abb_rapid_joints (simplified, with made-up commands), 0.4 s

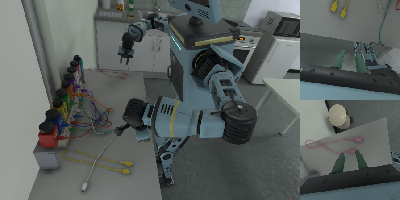R joints 83 76 -89 126 -117 84 -29, 354 -394 128, 10 -20 -97, -99 12 -12, 34. L joints 123 80 -122 111 -67 87 -154, 316 392 199, -32 -28 -90, 4 -96 29, 34. Torso joints 496. Base. Camera 465 895 798, -21 -76 -62, -98 17 13
T_ROB_R: MoveAbsJ [82.6,76.1,-88.7,126.4,-116.9,84.1,-29.0], v10, fine, tool0;
T_ROB_R: g_MoveTo 34.0;
T_ROB_L: MoveAbsJ [123.1,79.9,-121.5,110.7,-67.0,86.5,-153.5], v10, fine, tool0;
T_ROB_L: g_MoveTo 34.0;
Set_torso [495.5];
Set_base [0.0,0.0,0.0];

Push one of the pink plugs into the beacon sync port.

T_ROB_R: MoveAbsJ [80.7,65.7,-88.0,116.4,-113.5,96.8,-4.7], v150, fine, tool0;
T_ROB_L: MoveAbsJ [123.2,80.0,-121.4,110.8,-66.9,86.6,-153.5], v10, fine, tool0;
